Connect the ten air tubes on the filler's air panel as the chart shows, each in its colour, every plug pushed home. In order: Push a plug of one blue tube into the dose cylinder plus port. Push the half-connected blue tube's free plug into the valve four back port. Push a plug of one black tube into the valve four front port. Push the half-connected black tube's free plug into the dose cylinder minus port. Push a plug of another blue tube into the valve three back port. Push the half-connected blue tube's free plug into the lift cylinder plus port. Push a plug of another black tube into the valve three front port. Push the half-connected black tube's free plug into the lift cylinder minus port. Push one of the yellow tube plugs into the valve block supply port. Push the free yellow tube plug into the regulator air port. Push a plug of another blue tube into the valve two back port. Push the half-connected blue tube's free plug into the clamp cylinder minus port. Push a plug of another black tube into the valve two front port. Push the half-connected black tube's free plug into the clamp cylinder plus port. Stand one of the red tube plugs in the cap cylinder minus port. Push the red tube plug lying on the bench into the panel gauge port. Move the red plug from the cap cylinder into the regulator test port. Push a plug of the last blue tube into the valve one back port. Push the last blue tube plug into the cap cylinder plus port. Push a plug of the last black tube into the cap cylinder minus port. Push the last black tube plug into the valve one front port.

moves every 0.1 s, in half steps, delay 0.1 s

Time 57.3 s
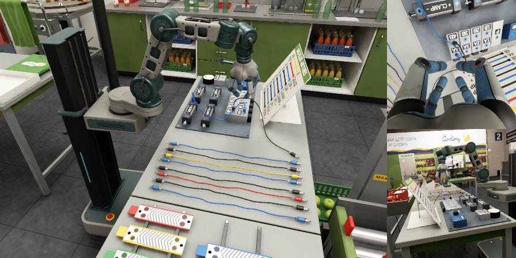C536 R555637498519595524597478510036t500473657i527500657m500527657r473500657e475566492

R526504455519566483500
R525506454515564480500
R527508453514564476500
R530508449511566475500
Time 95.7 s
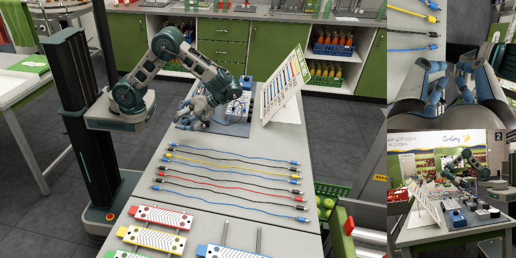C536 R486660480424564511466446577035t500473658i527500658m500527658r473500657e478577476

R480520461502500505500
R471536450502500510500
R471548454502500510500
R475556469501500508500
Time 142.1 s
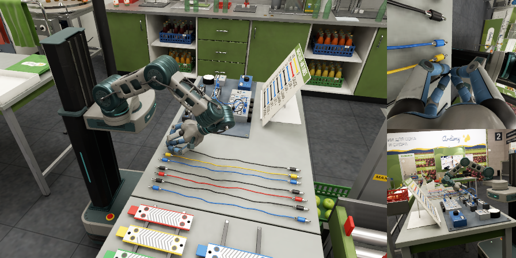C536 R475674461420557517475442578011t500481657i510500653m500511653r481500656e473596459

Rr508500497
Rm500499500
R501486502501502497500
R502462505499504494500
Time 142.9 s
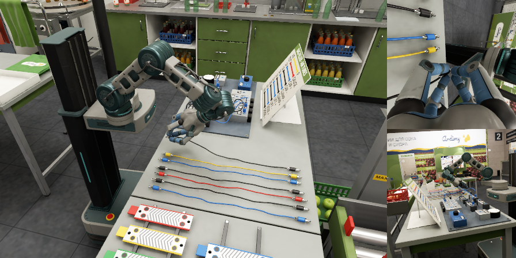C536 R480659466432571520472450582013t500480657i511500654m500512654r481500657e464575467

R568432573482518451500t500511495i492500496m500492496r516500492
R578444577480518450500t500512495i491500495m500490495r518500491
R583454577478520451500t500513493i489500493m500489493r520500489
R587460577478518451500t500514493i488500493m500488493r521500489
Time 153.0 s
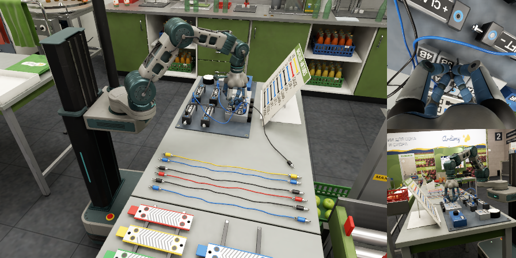C536 R549668536500600500562500579021t500481657i515500655m500521658r483500657e487578510

R512502527499550503500
R512502523500556500500
R513502518500558500500
R513502518500558500500
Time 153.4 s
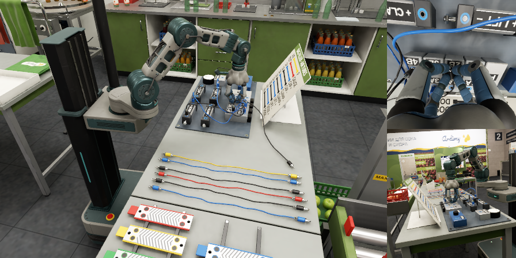C536 R552668541500600500587500549021t500481657i515500655m500521658r483500657e490579514

R513502518500558500500
R514502518500558500500
R514502518500558500500
R516502517500558500500
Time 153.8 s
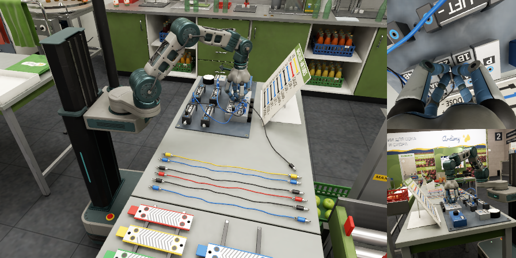C536 R554668545500600500600500508021t500481657i514500654m500521658r483500657e492580517

R515502515500558500500e513512509
R515502515500560500500
R515502515500560500500
R518502516500558500500
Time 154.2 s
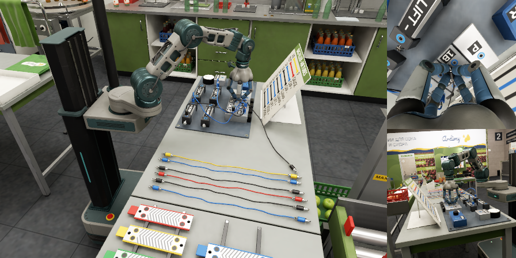C536 R558668548499600500594500465021t500481657i514500654m500521658r483500657e495582519

R518502516502558499500
R517502514502558499500
R519502513500556500500
R519502513500552500500
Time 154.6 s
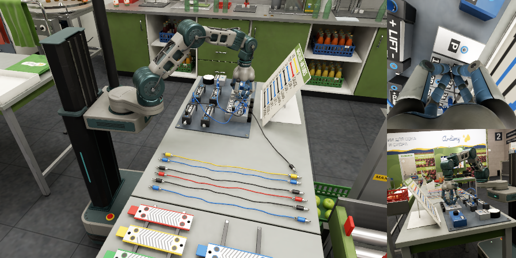C536 R561668551500600500571500429021t500481657i514500654m500521658r483500657e498583522

R515502513500544500500
R508502507500526500500
R503502503i492500496
hold
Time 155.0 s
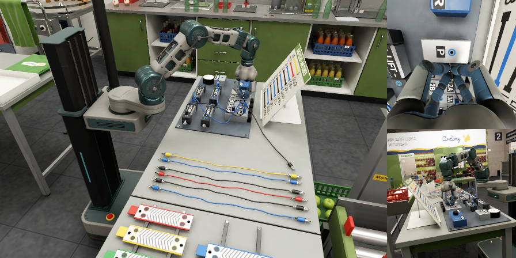C536 R563668553500600500554500416021t500481657i514500654m500521658r483500657e500584524

hold
Rt500506498i496500498m500491496r507500497
Rt500501500i499500500m500501500r499500500
Rt500498500i502500500m500502500r498500500
Rt500496500i504500500m500504500r496500500
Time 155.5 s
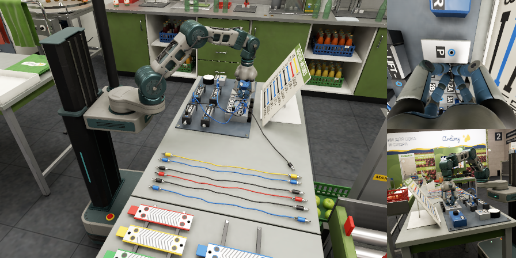C536 R563668553500600500554500416024t500480658i515500655m500522658r482500657e500584524

Rt500493500i509500501m500506500r492500500
Rt500493499i513500502m500506499r490500500
Rt500496499i509500502m500506499
Rt500498500i505500502m500505500r497500500
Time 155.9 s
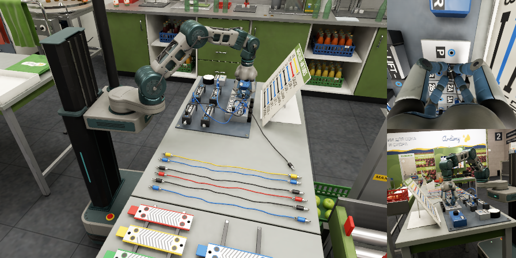C536 R563668553500600500554500416035t500473657i524500656m500526657r474500657e500584524

R500490500
R500470500t500502499i498500499m500497499r504500499
R500454500501496497500t500506497i491500496m500489496r510500496
R500446500500488496500t500510496i486500494m500483494r515500494
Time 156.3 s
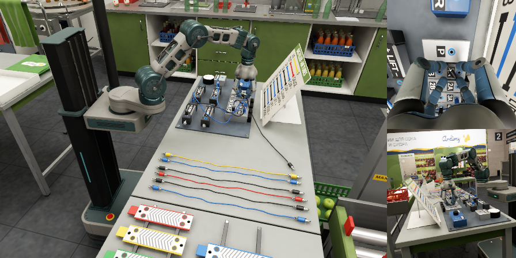C536 R563662553501600501555500417033t500474656i525500656m500526656r475500656e499582524

R497434499498476490500t500499501i501500501m500501501r499500501
R498420501498460481500t500500501i499500500m500500501r501500500
R498422501499450474500t500494503i510500504m500509504r490500504e447468480
R503438497500444471500
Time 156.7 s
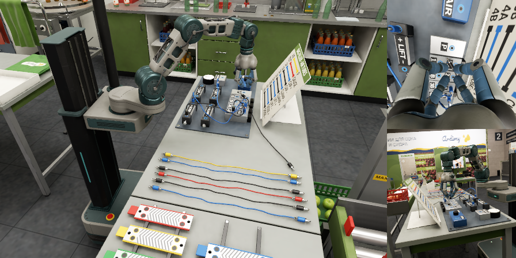C536 R563649553511599501572493431027t500476656i521500655m500522655r479500655e490575521

R509458491505440472500
R513474490509440472500
R517486488512440473500
R518496487515438476500
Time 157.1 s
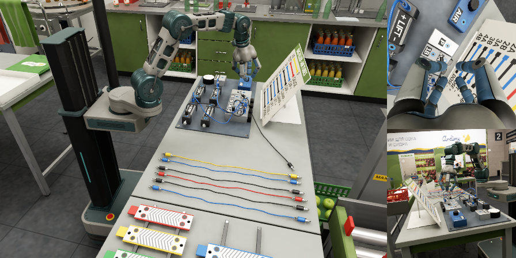C536 R566640552529595514592478467034t500473657i527500657m500527657r473500657e482571511

R519504489517438479500
R518510487520438482500
R517516490521438484500
R516520491523440488500
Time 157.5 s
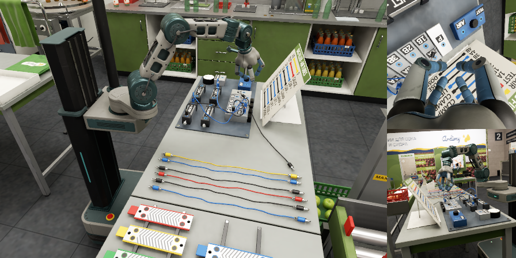C536 R570641550530587539593465507035t500473657i527500657m500527657r473500657e486575501

R511526495523444492500
R505530498519452494500
R502534499518460496500
R499538498514470498500
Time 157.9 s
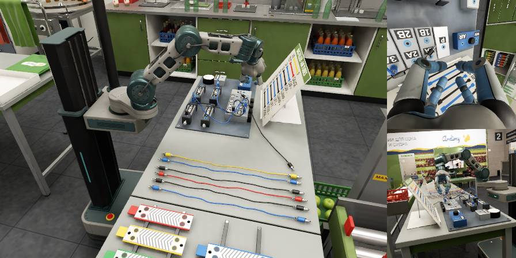C536 R572646550517578560582456535035t500473657i527500657m500527657r473500657e500585495

R499532498511480500500
R498516501
hold
hold
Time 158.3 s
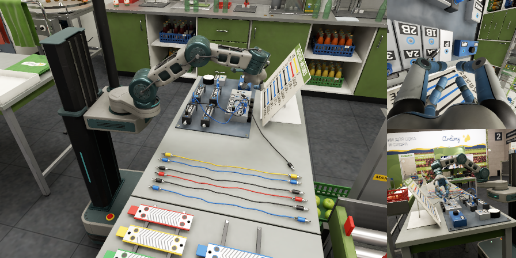C536 R572651550509574566577453542035t500473657i527500657m500527657r473500657e504590494

hold
R485510500504492500500
R470522502511484500500
R469534503513478501500
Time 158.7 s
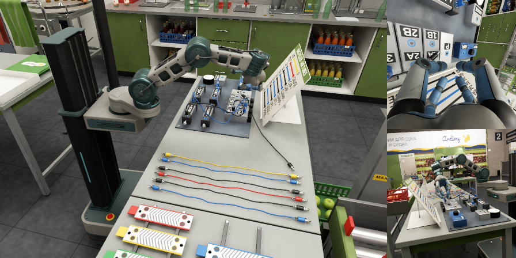C536 R568653551505572569575451545035t500473657i527500657m500527657r473500657e505592492

R476540504515474500500
R485542507513478499500
R493540503511484500500
R496532502e520540495
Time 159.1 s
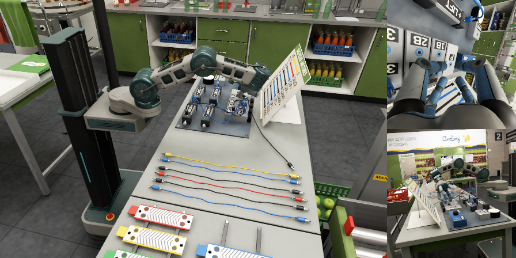C536 R564661552494565576567446551035t500473657i527500657m500527657r473500657e511601491

R500528500t500505500i495500500m500496500r504500500
R498520501i491500500
R500514500500500500500t500505500i496500500m500495500r504500500
R500512500t500505500i496500500m500495500r504500500
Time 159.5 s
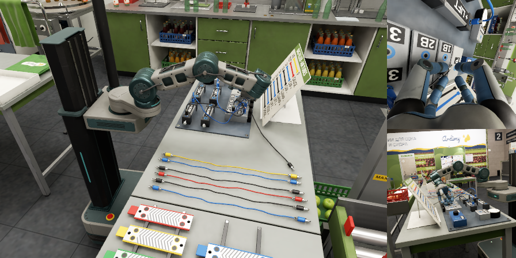C536 R564666552494564576567446551026t500478657i521500657m500523657r478500657e512605490

R500514500t500499500i497500500m500495500r503500501
R500514500i496500500m500495500r500500501
Rt500499500i498500500m500498500r498500501
Rt500505499i494500497m500494497r505500498
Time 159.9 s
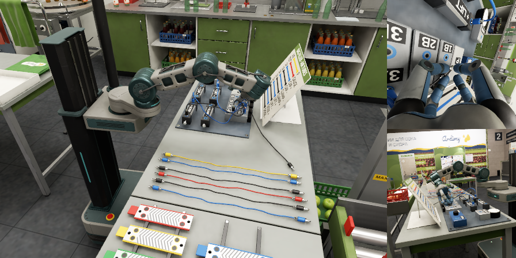C536 R564666552494564576566445551019t500480656i518500657m500518657r480500656e512605490

Rt500509496i488500493m500488493r512500494
R501508502t500513494i483500490m500483490r517500491
R501488502
R501468502i491500495m500491495
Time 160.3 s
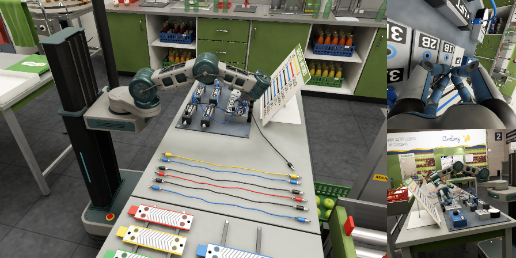C536 R564666552493565576567446552009t500482656i510500652m500510652r481500656e512605490

R500470500t500509496i495500497m500495497r514500494
R497488499t500505498i500500501m500501500r508500497
R500498500t500504499i502500501m500502501r506500498
hold
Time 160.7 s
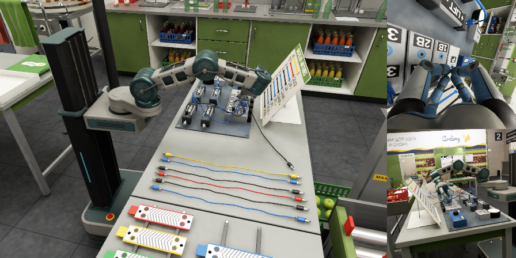C536 R564662552493565576567446552012t500481657i511500654m500512653r480500656e512603491

hold
hold
hold
Re502492504
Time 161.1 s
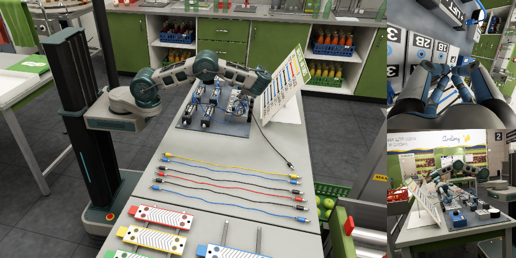C536 R564662552493565576567446552012t500481657i513500654m500512654r479500657e512603491

Re504480509
Re506476513
Re504478514
Re505480515
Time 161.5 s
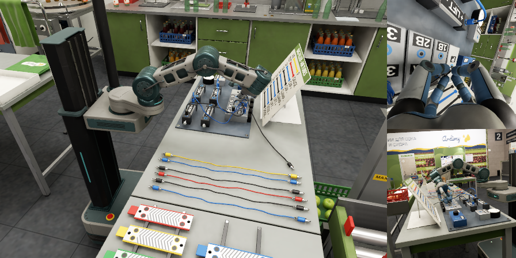C536 R564662552493564576567446551012t500481657i513500654m500512654r479500657e513599493

Re506482517
Re506486517
R500500500497500499500e504486518
R497494499485496496500e490466526
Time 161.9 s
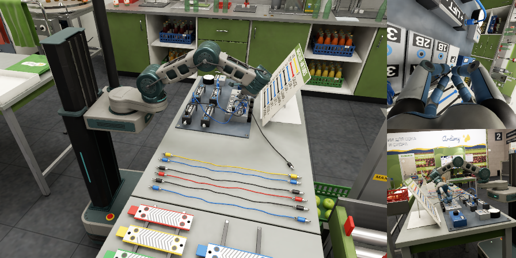C536 R564662552494565576567446552012t500481657i513500654m500512654r479500657e513595497

R493486499471494493500
R488480499458492490500t500506497i498500499m500498499r509500496
R488478497450492487500t500507496i496500498m500496498r511500495
R488476497448490486500t500509496i494500497m500494497r513500494
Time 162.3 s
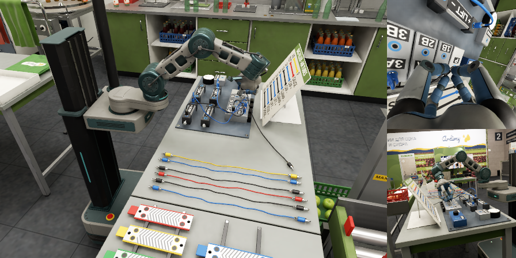C536 R562658550496586551559460571010t500482656i512500653m500511653r480500657e505581506

R484476494448490486500t500509495i493500496m500493496r515500492e437438570
R485476491448492486500t500510495i492500495m500491495r517500491
R483478492446492487500t500510495i491500495r518500491
R484478489446490487500
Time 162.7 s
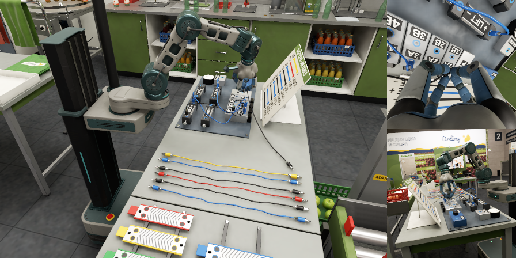C536 R559655548502598522551480584008t500483656i510500652m500510653r480500656e492570519

R484482489446490487500t500510495
R484484489446492487500
R485486487445492485500
R487492486445490485500
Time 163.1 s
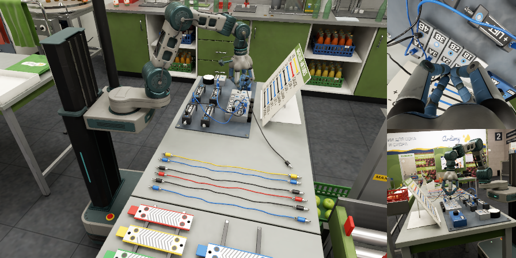C536 R557651544512598486544507589008t500483656i510500652m500510653r480500656e484567531

R487496486443490486500
R489500485443492486500
R493504484446492487500
R496510482457492491500
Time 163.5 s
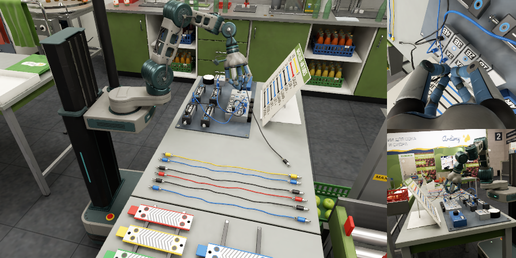C536 R555651539524584452541536584008t500483656i510500652m500510653r480500656e484569546

R500514480470494492500
R501510487484498494500
Rt500506497i497500499m500497499r511500495
R500500500498500501500t500503499i502500501m500502501r506500497
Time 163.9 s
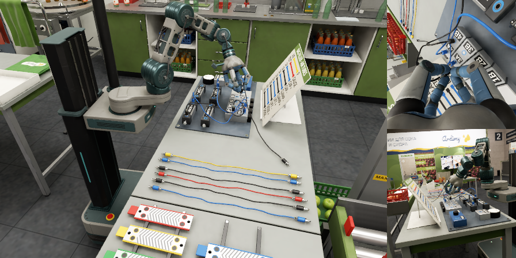C536 R555652537528576442540546579009t500482656i511500653m500510653r480500656e485571551

hold
hold
hold
hold
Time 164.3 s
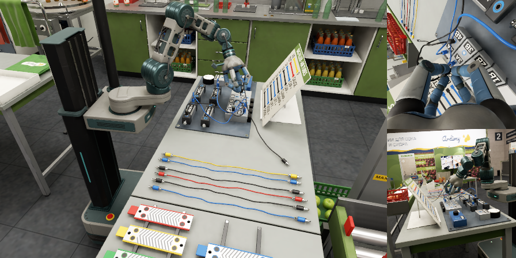C536 R555652536528576442540546579012t500482657i513500654m500512654r479500656e485571551

hold
R480510489501500493500
R462522480505500487500
R462534480510500482500t500505498i498500499m500498499r509500497
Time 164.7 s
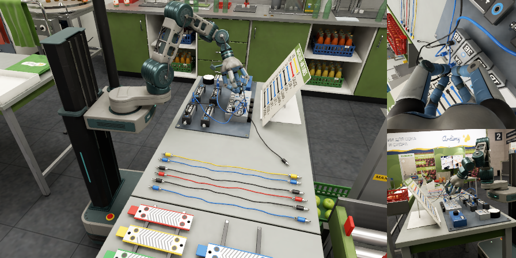C536 R551655534532575443542543580012t500482657i513500654m500512654r479500656e482569548

R475546489510500483500t500507497i496500498m500496498r511500495
R488544497507500486500t500508496i494500497m500494497r513500494
R494532501507500490500t500509495i492500495m500492495r515500492
R497520499t500511494i490500494m500490494r518500491
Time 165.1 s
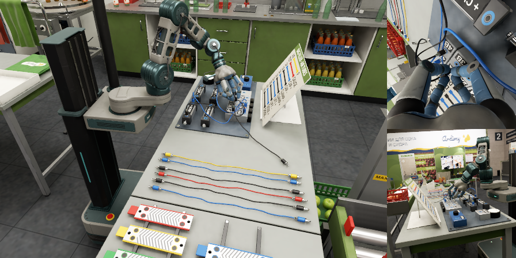C536 R548663533540575447546533582009t500483656i511500653m500510653r480500656e479568545

R499512498t500507497i497500498m500497498r511500495
R500508500t500504499i500500501m500500501r508500497
R500506500
R500506500
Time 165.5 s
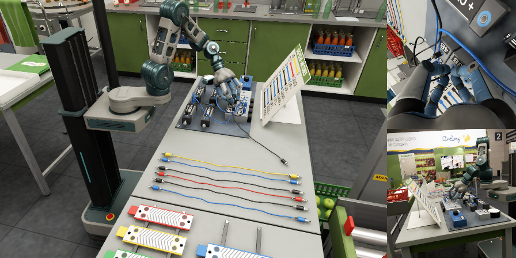C536 R548665533540575447547533582010t500482657i512500654m500511654r479500656e480568545

R500508500t500507497i496500498m500496498r511500495
R500510500t500508496i494500497m500494497r514500494
R500510500t500510495i492500495m500492495r516500493
Rt500511495i491500495m500491495r517500492
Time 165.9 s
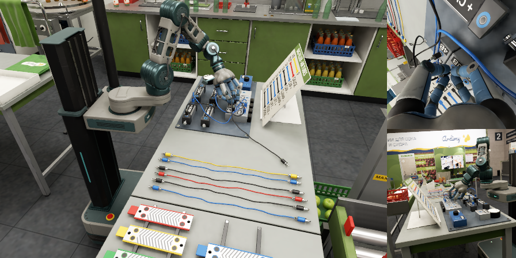C536 R547666533540575447547533582008t500483656i511500653m500510653r480500656e480568546

R503508501t500512495i489500494m500489494r519500491
Rt500512494i489500493m500489493r520500490
hold
R503506501
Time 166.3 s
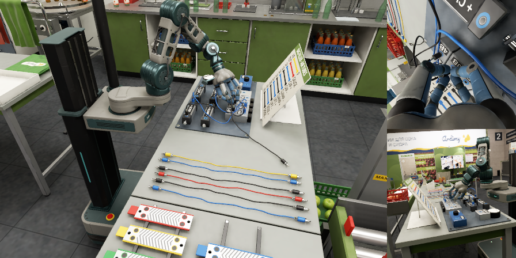C536 R547666533540574447547533582007t500484656i510500653m500509653r481500656e480568546

R503498501
R503492501
R503492497
R502494495t500508497i495500498m500495498r513500494
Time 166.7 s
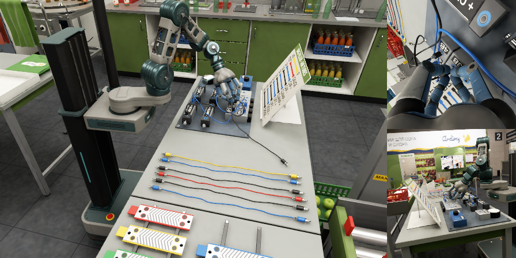C536 R548665533540575447546533582007t500484656i510500653m500509653r481500656e480568545

R503502497t500504499i500500501m500500501r508500497
R502506499t500504498
R500508500t500505497i498500499m500499499r509500496
R497506499m500497499r510500496
